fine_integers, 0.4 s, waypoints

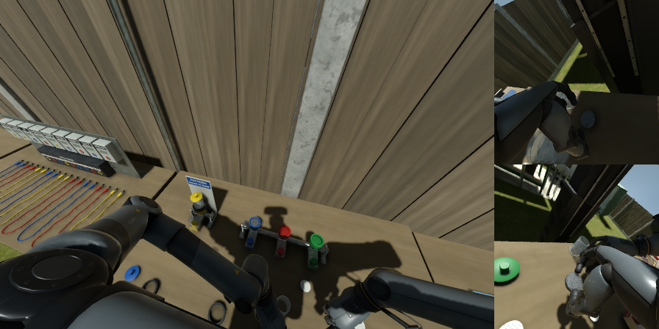R 246 -222 77, -1 2 -100, -63 78 2, 18, tips 17 22 108, 26 69 109, 6 45 65, -13 42 58. L 174 -27 40, -3 -2 -100, 67 74 -4, 30, tips 18 -15 108, 27 -78 109, 6 -44 75, -13 -40 66. Base. Camera 129 23 776, 70 21 -68, 29 -96 0
24611,-22222,7682,10518,-29589,-344,1836,1691,2215,10780,2599,6914,10897,560,4490,6549,-1345,4205,5817,17417,-2714,3976,-11209,-29089,488,2971,1750,-1452,10794,2681,-7777,10886,560,-4370,7451,-1310,-4016,6647,0,0,0

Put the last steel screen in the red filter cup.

34475,-20299,11682,6355,-30791,-441,329,1734,2463,10650,2551,6479,10732,560,4500,6551,-1323,4129,5879,16459,-3002,1976,-11805,-28849,475,3030,1759,-1383,10836,2718,-7837,10947,560,-4371,7462,-1332,-4015,6511,0,-2,-6
